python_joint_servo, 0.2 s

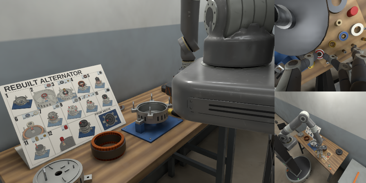R joints 58 44 -5 116 4 23 69, 281 -412 47, 0 0 -100, -82 -57 0, 15, tips 0 -20 176, 30 104 172, 0 18 178, -30 100 174. Torso joints 855. Base. Camera 21 530 433, 47 -82 -31, -88 -48 -7
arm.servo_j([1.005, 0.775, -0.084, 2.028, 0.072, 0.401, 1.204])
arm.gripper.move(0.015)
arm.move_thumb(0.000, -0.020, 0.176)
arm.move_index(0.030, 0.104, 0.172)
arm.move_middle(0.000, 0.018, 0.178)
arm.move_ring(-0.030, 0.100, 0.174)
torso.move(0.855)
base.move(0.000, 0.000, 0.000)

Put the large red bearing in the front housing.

arm.servo_j([0.985, 0.706, -0.102, 2.050, 0.058, 0.457, 1.198])
arm.gripper.move(0.000)
arm.move_thumb(0.000, -0.014, 0.173)
arm.move_index(0.030, 0.101, 0.174)
arm.move_middle(0.000, 0.005, 0.173)
arm.move_ring(-0.030, 0.098, 0.176)
